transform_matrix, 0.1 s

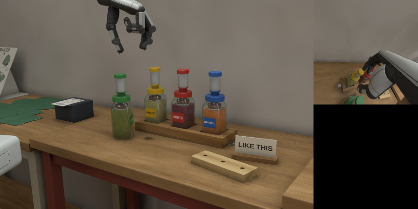R 577 -281 299, 7 -9 -99, 49 -86 11, 56, tips 22 27 177, 34 104 178, 9 106 178, -14 58 89, -30 55 83. Base. Camera -568 -695 393, 93 27 -24, 27 -96 -3
matrix: 0.867 0.494 0.065 0.577 0.498 -0.863 -0.088 -0.281 0.013 0.108 -0.994 0.299; gripper: 0.056; thumb: 0.022 0.027 0.177; index: 0.034 0.104 0.178; middle: 0.009 0.106 0.178; ring: -0.014 0.058 0.089; little: -0.030 0.055 0.083
base: 0.000 0.000 0.000

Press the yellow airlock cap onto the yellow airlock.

matrix: 0.866 0.496 0.057 0.560 0.499 -0.863 -0.079 -0.242 0.009 0.097 -0.995 0.307; gripper: 0.059; thumb: 0.022 0.026 0.176; index: 0.034 0.107 0.178; middle: 0.009 0.107 0.178; ring: -0.014 0.058 0.093; little: -0.030 0.055 0.084
